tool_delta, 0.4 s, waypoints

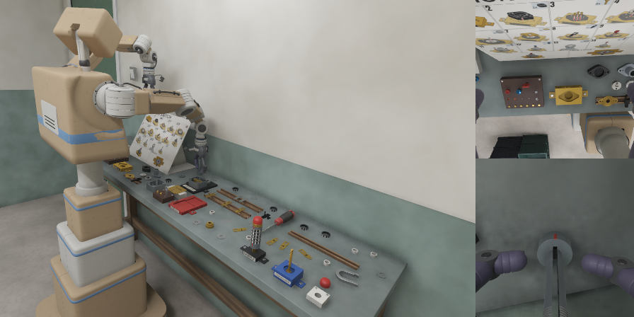R -157 551 1393, 0 100 0, -48 0 88, 44, tips 0 -31 130, 0 30 131. L -458 242 1561, 0 100 0, 71 0 -70, 126, tips 0 75 146, 0 -74 147. Base. Camera 569, 2 32 95, 100 -7 0

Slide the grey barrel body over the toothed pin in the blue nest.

R500501513500500500499t500500500i500500500 L500500500 B500500500
